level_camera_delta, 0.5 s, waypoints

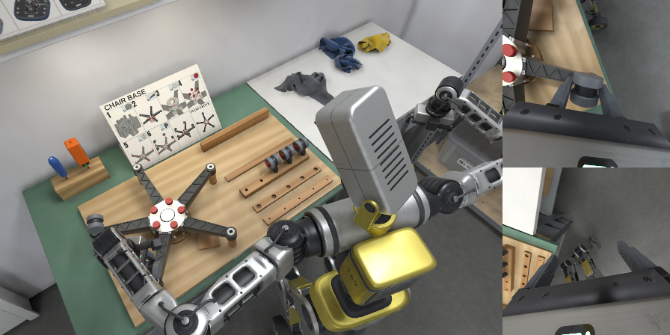R 576 866 748, 0 100 0, 96 0 -29, 110. L -296 954 316, 24 97 1, 1 1 -100, 49. Base. Camera 1124, 0 81 58, 100 1 0

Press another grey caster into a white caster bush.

R500500500 L499496499499500500490 B500500500
